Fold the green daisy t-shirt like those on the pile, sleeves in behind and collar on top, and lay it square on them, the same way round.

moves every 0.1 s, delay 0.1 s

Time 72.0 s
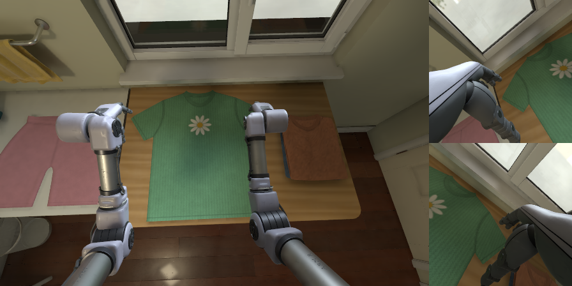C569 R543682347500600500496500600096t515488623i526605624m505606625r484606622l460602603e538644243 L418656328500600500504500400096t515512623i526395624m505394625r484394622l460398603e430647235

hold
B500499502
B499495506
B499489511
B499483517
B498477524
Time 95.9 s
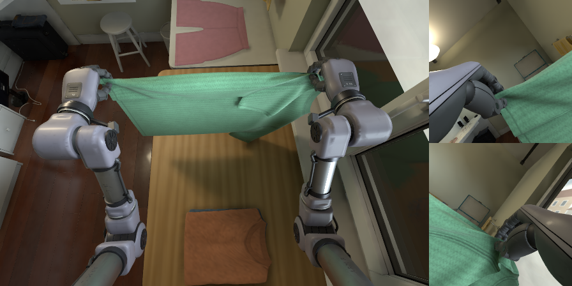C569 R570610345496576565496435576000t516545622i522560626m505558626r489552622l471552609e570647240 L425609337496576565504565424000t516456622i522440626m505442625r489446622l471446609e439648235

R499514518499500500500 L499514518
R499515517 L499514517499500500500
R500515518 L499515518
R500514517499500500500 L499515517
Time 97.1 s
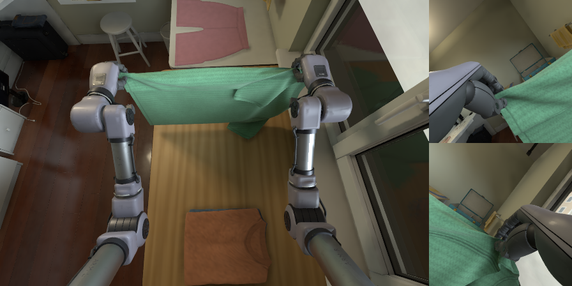C569 R569629368497579562496438579000t516545622i522560626m505558626r489552622l471552609e563644248 L424629360497579561504561421000t516456622i522440626m505442625r489446622l471446609e440645242

R499516516499500500500 L499515516
R499516516 L499516516499500500500
R500516516499500499500 L499516516
R500516516 L499515516499500500500
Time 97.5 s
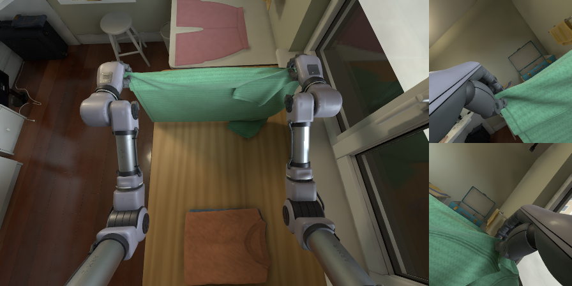C569 R568636375497580560496440580000t516545622i522560626m505558626r489552622l471552609e562642251 L423636367497580560504560420000t516456622i522440626m505442625r489446622l471446609e440643245

R500516516499500500500 L499516516
R499517515 L499517516499500500500
R499516516499500500500 L499517515
R499517516 L499516515499500500500
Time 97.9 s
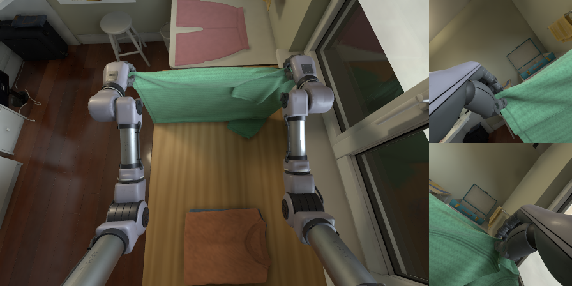C569 R568643381497580559496441580000t516545622i522560626m505558626r489552622l471552609e561640256 L423643373497581559504559419000t516456622i522440626m505442625r489446622l471446609e441641249

R499516516499500500500 L499516515
R499516515 L499516515499500500500
R500516515499501500500 L499517515
R500517515498501500500 L499517516499499500500
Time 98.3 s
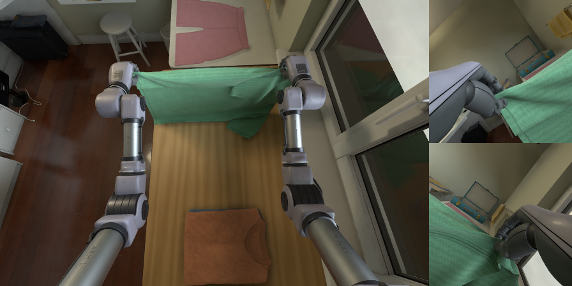C569 R568651388497581558496442581000t516545622i522560626m505558626r489552622l471552609e560637261 L422650380497582558504558418000t516456622i522440626m505442625r489446622l471446609e441638254

R499518515 L499518515499499500500
R499517515499500500500 L499517515499500500500
R500518515 L498518515498500500500
R500517515499500499500 L498517515
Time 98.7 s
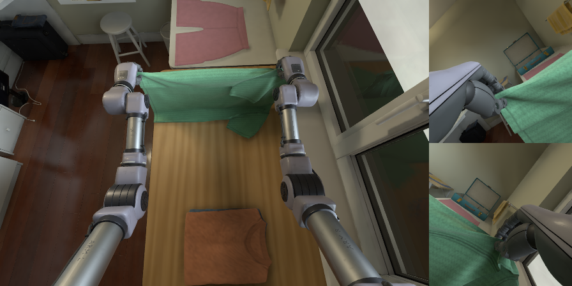C569 R567658394497583556496444583000t516545622i522560626m505558626r489552622l471552609e559632267 L422658386497582556504557418000t516456622i522440626m505442625r489446622l471446609e441634260

R500518515 L499518515499500500500
R499517514499500500500 L499518514499500500500
R500514512499500500500 L499514512
R500510509499500500500 L500510509499500500500
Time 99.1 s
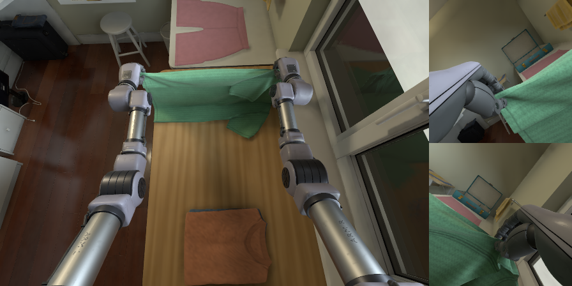C569 R567665400497583555496445583000t516545622i522560626m505558626r489552622l471552609e558624275 L422665392497583555504555417000t516456622i522440626m505442625r489446622l471446609e441627267

L500505504
hold
hold
hold
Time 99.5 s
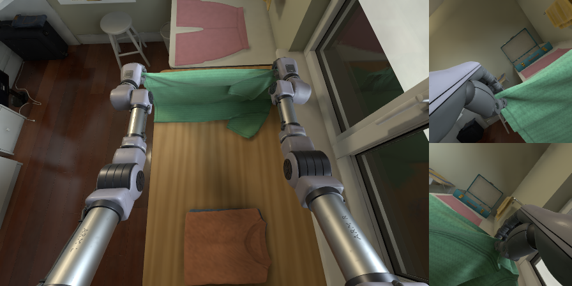C569 R567667402497584555496445584000t516545622i522560626m505558626r489552622l471552609e558618279 L422667394497584554504554416000t516456622i522440626m505442625r489446622l471446609e441623271

hold
hold
R501503497499500500500 L500503497
R501506494 L500506494
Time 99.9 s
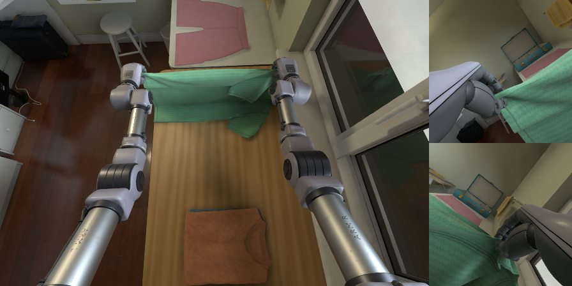C569 R567667402497584555496445584000t516545622i522560626m505558626r489552622l471552609e558619279 L422667394497584554504554416000t516456622i522440626m505442625r489446622l471446609e441623271

R501511489499500500500 L500511490499500500500
R501513487499500500500 L500512487498500500500
R501514486498500500500 L501514485
R501514486498500499500 L501515485498500500500
